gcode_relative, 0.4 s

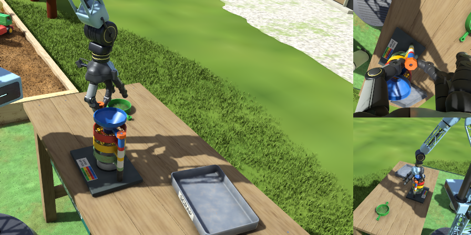R 307 453 981, 1 0 -100, -10 100 0, 24, tips 0 -27 175, 30 112 167, 0 20 177, -30 112 167. Base. Camera 1096 -392 1652, -41 75 -52, 83 54 12

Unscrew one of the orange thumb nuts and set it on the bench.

G91 G1 X0.5 Y0.0 Z0.1 A-0.3 B0.1 C22.8 S26.4
M100 (thumb) 0.0 -15.1 4.7
M100 (index) 0.0 5.0 -3.6
M100 (middle) 0.0 23.3 8.3
M100 (ring) 0.0 5.4 -4.0
